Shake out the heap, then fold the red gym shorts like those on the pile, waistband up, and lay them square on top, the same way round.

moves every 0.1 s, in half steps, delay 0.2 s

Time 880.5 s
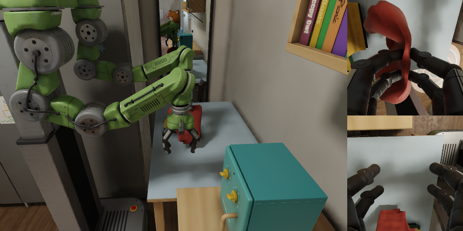C529 R504616402499600500400499497070t518457647i518543647m482543647r482457647e433581395 L514613476501594466502466406002t519511645i518492643m482491645r482508644e438573494

hold
hold
hold
hold
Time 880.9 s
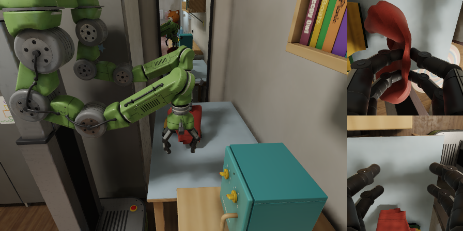C529 R504616402499600500400499497070t518457647i518543647m482543647r482457647e433581395 L514613476501594466503466406002t519511645i518492643m482491645r482508644e438573494

L497500508498500500500
L498504514496500500500
L498506518494500501500
L500506518
L500506520494500499500
L499508522494502499500
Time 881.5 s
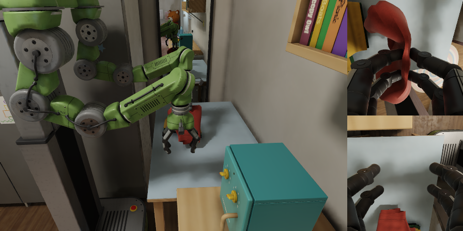C529 R504616402499600500400499497070t518457647i518543647m482543647r482457647e433581395 L514614478501593463503463407002t519511645i518493643m482491645r482508644e439574495

L497510522494502499500
L499510522496500500500
L499510524494500499500
L499510524494500499500
